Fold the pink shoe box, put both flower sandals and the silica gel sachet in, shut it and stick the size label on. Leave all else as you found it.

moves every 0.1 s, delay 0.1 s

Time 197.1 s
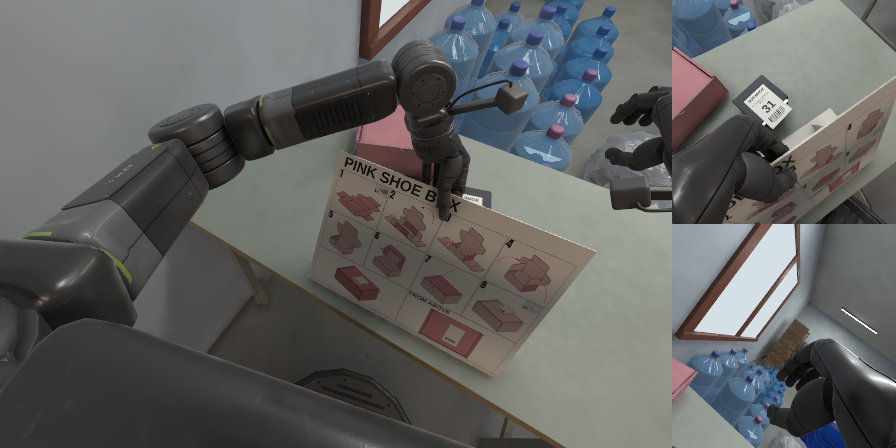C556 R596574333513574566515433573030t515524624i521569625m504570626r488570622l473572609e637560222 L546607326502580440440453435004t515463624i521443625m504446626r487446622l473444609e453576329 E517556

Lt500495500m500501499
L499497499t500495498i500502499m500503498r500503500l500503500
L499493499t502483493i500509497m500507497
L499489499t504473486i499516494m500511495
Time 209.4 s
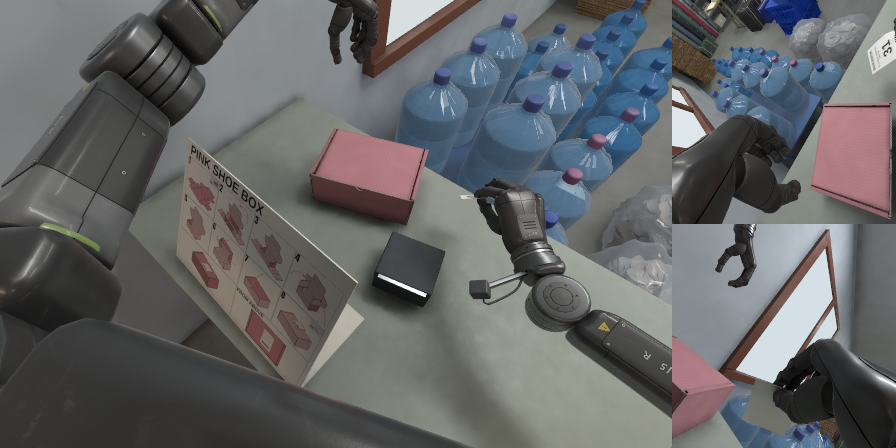C557 R569620342491559580494419558000t515542623i522553625m505553625r488549621l473550610e621596227 L506583400486599500409487461030t515476624i521431625m504430625r487430621l473428610e444552332 E517556

hold
hold
hold
R502500501t502511496m500494497
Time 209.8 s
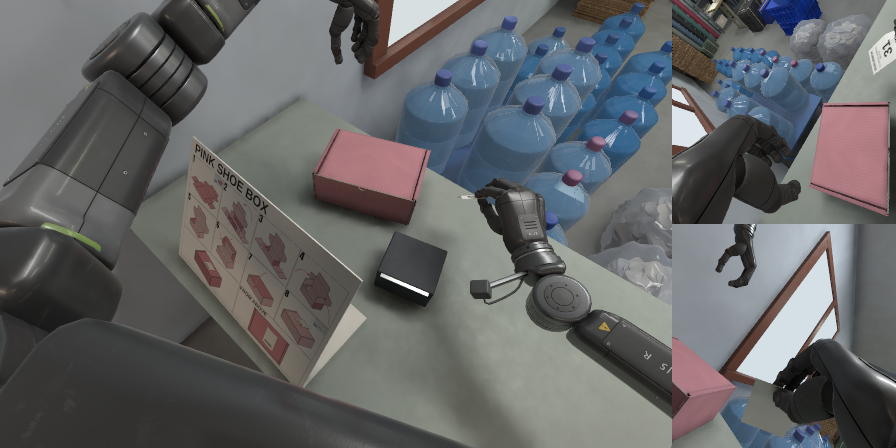C556 R570619342491559580493419558000t515542623i522553625m505553625r488549621l473550610e624596228 L507583400487599500408488462030t515476624i521431625m504430625r487430621l473428610e448552333 E517556

hold
hold
hold
hold
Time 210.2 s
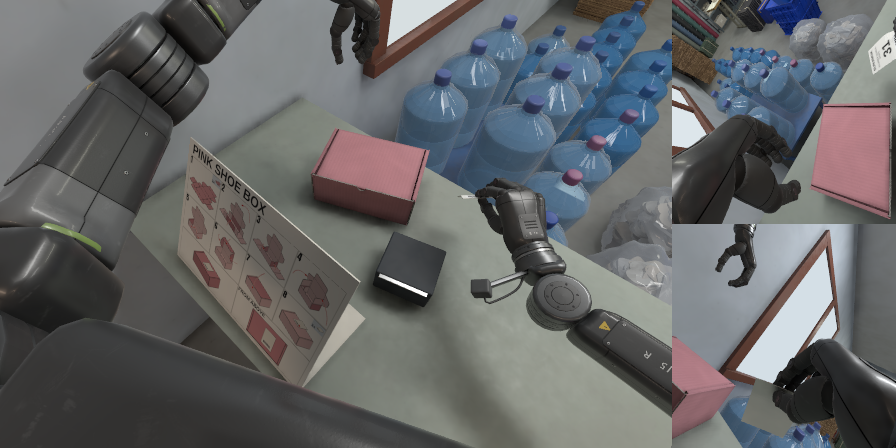C556 R570620342491559580493419558000t516542623i522553625m504553624r488549621l473550610e623596228 L507583400487599500409488462030t515476624i521431625m504430625r487430621l473428610e447552333 E517556

hold
L500499499e499496500
Le497492500
Le496489500
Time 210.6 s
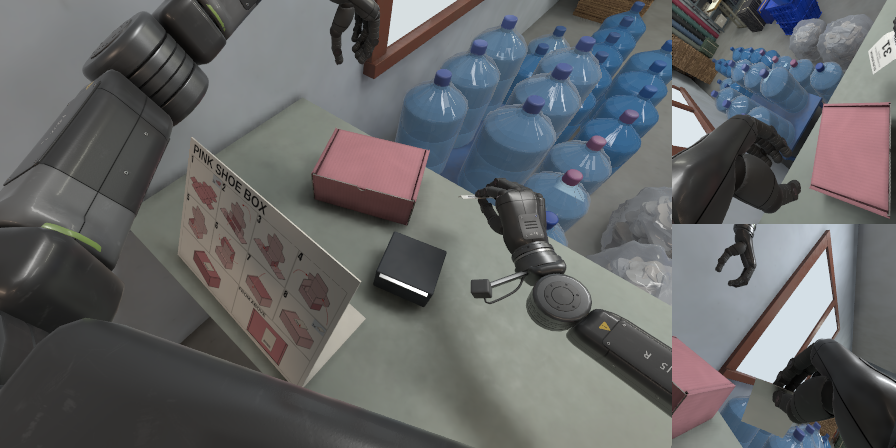C556 R570620342491559580493419558000t516542623i522553625m504553624r488549621l473550610e623596228 L507583400487599500408488462030t515476624i521431625m504430625r487430621l473428610e447552333 E517556

Le496487500
hold
hold
Le499495500
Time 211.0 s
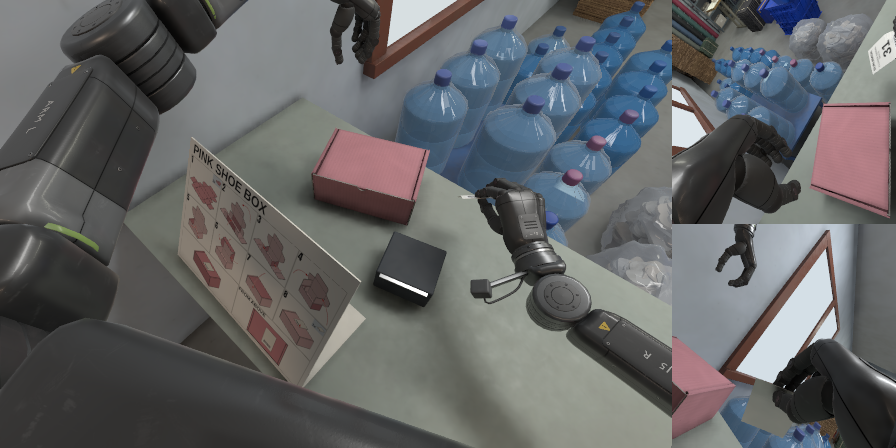C556 R570620342491559580493419558000t516542623i522553625m504553624r488549621l473550610e623596228 L507583400486599500409488462030t515476624i521431625m504430625r487430621l473428610e445547333 E517556

hold
hold
hold
R492497510500501500500 L500506499t500497500i500503500m500504500r500503500l500503500
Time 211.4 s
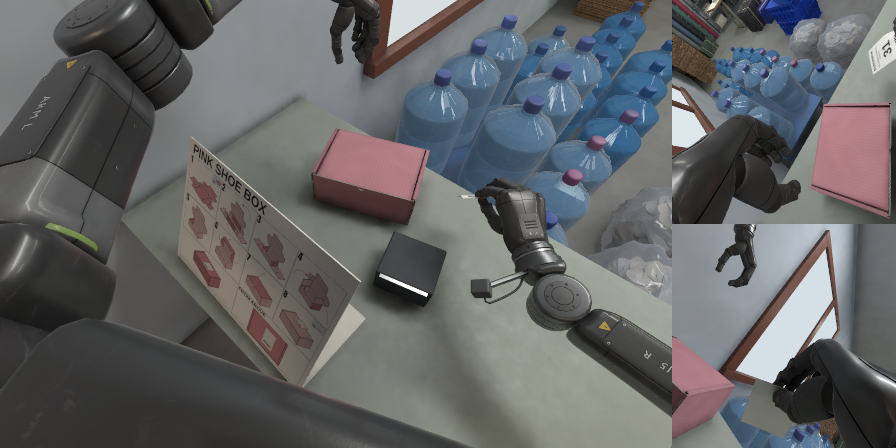C556 R570620342491559580493419558000t516542623i522553625m504553624r488549621l473550610e623596228 L507583400487599500409488462030t515476624i521431625m504430625r487430621l473428610e445546333 E517556

R484494522501503500500 L501514499t500495500i500504500m500505500r500505500l500505500
R476492533501505500500 L501519500i500504500m500505500
R473492538501506500500e476514542 L501520500t500496500i500504500m500505500r500505500l500505500
R470491541501505500500e471512546 L502524499t500496500i500504500m500505500r500505500l500505500
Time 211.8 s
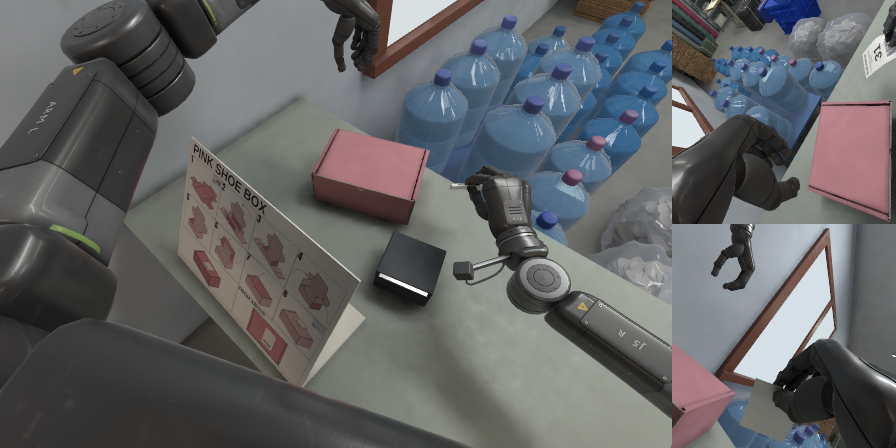C556 R565618351494558581496419558000t516542623i522553625m504553624r488549621l473550610e618600237 L507588400487599500409488461022t515472624i521435625m504435625r487435621l473432610e445549333 E517556

R470490541502505499500t502510497i498489496m500493497e467510545 L503527499t500496500i500504500m500505500r500505500l500506500
R468492538501505500500e465509542 L503527498t500496500i500504500m500505500r500505500l500506500
R466495535501505500500e462508539 L504527498t500496500i500505500m500505500r500505500l500506500
R462499530e460507535 L505528498t500496500i500505500m500505500r500505500l500506500
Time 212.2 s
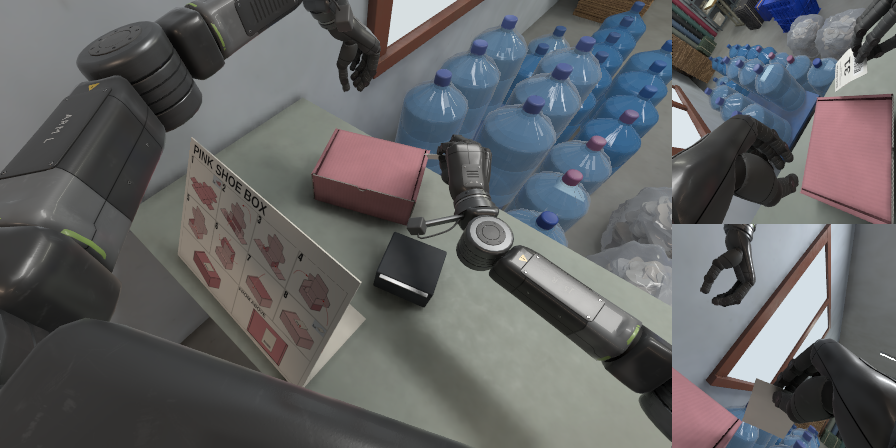C556 R552615368500557582500418557000t515541624i520552625m504552624r488549621l473550610e605605255 L509599400487599500409488462012t515467624i521439625m504441625r487440621l473439610e445554332 E517556

R458502526501502500500t503512496i500490496m501495497e458505531 L507526498t500496500i500505500m500506500r500505500l500506500
R456505521e457505527 L509524497t500496500i500505500m500506500r500505500
R455508518e456504523 L513523496t500496500i500505500r500504500
R463512512501500500500e462504516 L515521495t500495500i500504500
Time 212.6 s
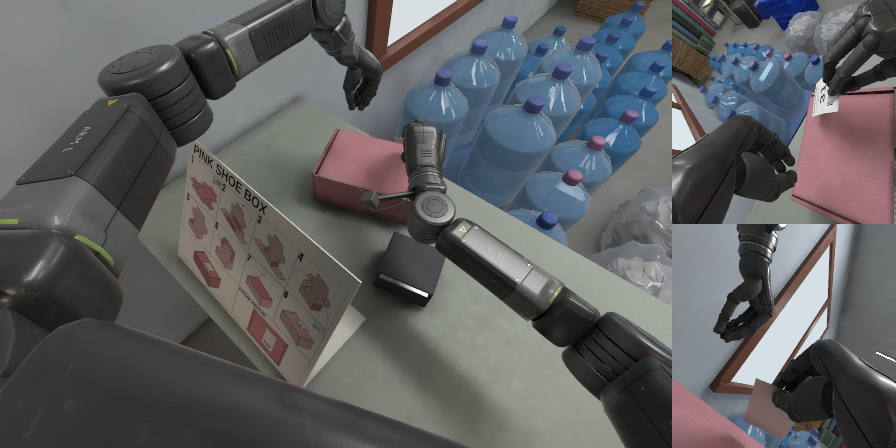C556 R535616380503556583502417556000t516541624i521552625m504552624r488549621l473550610e587607268 L512611400487599500408488462001t515462624i521445626m504448626r487447622l473446610e448560332 E517556

R473515506502500500500e471504509 L517519495i500502500
R485519498502500500500 L520518494t500495498i500504499m500501499
R495520492502500500500 L523516494t501490496i499507497m500502498
R500520489502500500500 L523515493t501490496
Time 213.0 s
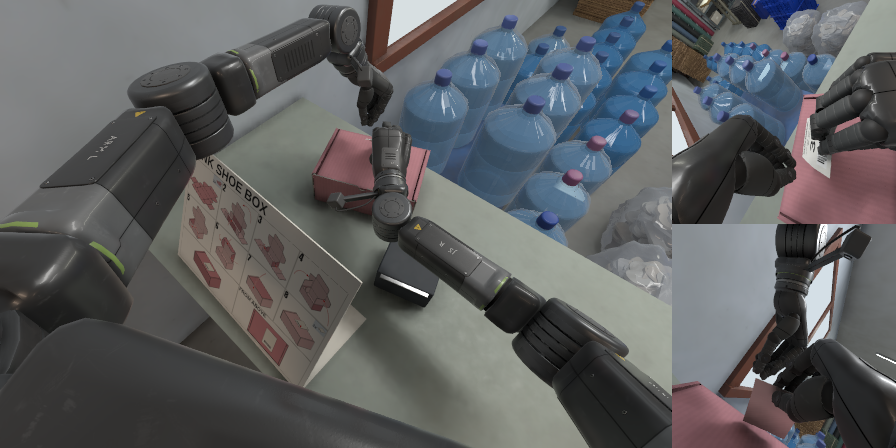C556 R523623383503554584502416554000t516541624i521552625m504552624r488549621l473550610e575609272 L519620398487599500408488462000t515459625i521448626m504450625r487449622l473447610e454564331 E517556

R501518488 L521515493t500497499i500503499m500501500
R500518488 L514516494i500503499
R500518489 L509518495
R499515490t501511496 L506517496
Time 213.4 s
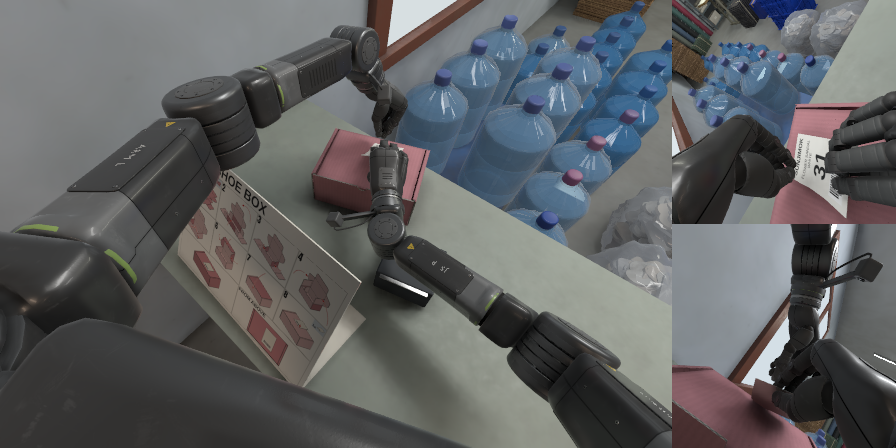C556 R523632379503553585502415553000t516541624i521552625m504552624r488549621l473550610e574613267 L527629396487599500409488462000t515458624i521448626m504451625r487449622l473447610e463568329 E517556

R500511492 L504517497
R500506495 L502516497
L500515497
L500512498
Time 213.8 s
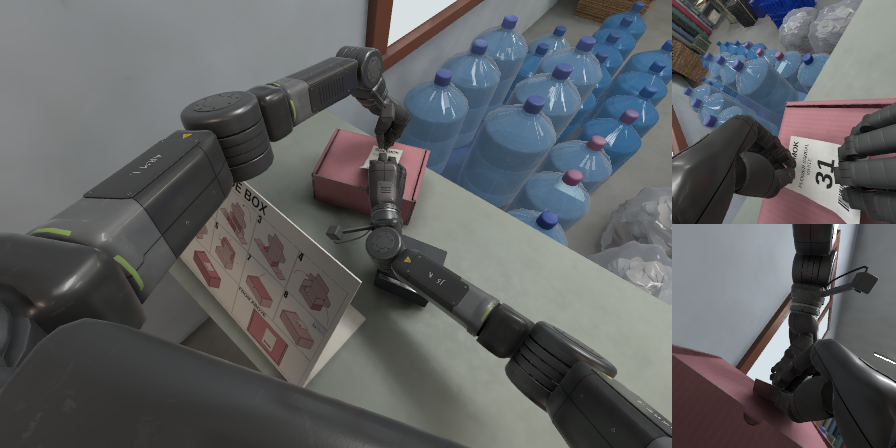C556 R523637376503553585502415553000t516541624i521552625m504552624r488549621l473550610e573615266 L529635396487599500409488461000t515459624i521449626m504451625r487449622l473447610e466571328 E517556

L500509498
L500505498
L499505498
Li500501500
